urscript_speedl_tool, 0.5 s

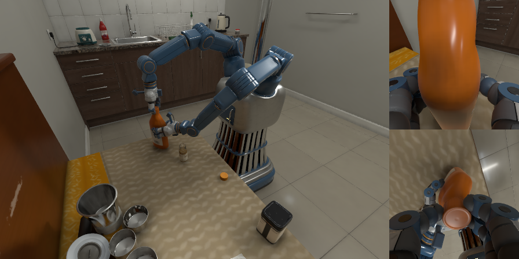R -212 430 811, 0 100 3, -1 -3 100, 27, tips 0 -25 115, 17 21 116, -14 28 117. L -194 552 809, -87 28 41, 43 0 90, 53, tips 0 38 115, 15 -38 118, -15 -38 117. Camera 681, -1 57 82, 100 1 0

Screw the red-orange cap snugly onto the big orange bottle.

speedl(in_tool([-0.001, 0.000, 0.001, 0.00, 0.00, 0.00]), a=5) # right
rq_move(187) # right
set_thumb([-0.004, -0.031, 0.013]) # right
set_index([0.030, 0.014, 0.008]) # right
set_middle([0.002, 0.038, 0.014]) # right
speedl(in_tool([-0.002, 0.000, 0.002, 0.00, 0.00, 0.00]), a=5) # left
rq_move(128) # left
set_thumb([0.000, 0.034, 0.007]) # left
set_index([0.001, -0.034, 0.009]) # left
set_middle([0.003, -0.036, 0.011]) # left
